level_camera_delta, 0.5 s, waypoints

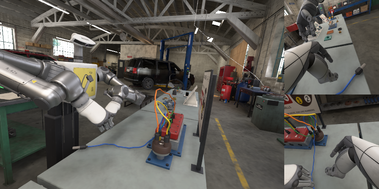R -143 247 574, 5 72 69, 84 35 -42, 22, tips 14 24 134, 17 78 135, 7 47 80, -11 43 71. L -190 324 710, -29 95 -9, 0 10 100, 23, tips 14 -24 134, 17 -79 135, 6 -47 80, -11 -43 71. Base. Camera 461, 1 18 98, 100 -8 0

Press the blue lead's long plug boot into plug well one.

R498493505514502500501t500500500i500500500m500500500r500500500 L420556493503472530501t499501500i500500500m500500500r500500500 B500500500
